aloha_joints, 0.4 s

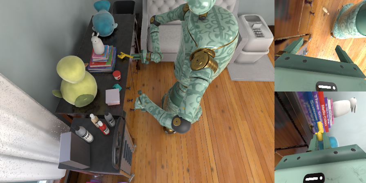R joints 66 29 -122 109 11 -127 76, 481 -148 905, 99 -10 -7, 7 -1 100, 17. L joints 48 64 -76 109 88 -67 -23, 375 277 801, 4 -25 -97, -100 -9 -1, 110. Torso joints 355. Camera 318 780 1833, 9 -53 -84, -100 -7 -6
[0.835, 1.116, -1.325, 1.904, 1.537, -1.172, -0.400, 1.00, 1.154, 0.502, -2.123, 1.899, 0.194, -2.221, 1.328, 0.15, 0.355]

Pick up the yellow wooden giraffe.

[0.835, 1.115, -1.325, 1.902, 1.537, -1.172, -0.401, 1.00, 1.257, 0.568, -2.096, 2.083, 0.346, -2.182, 1.240, 0.00, 0.355]
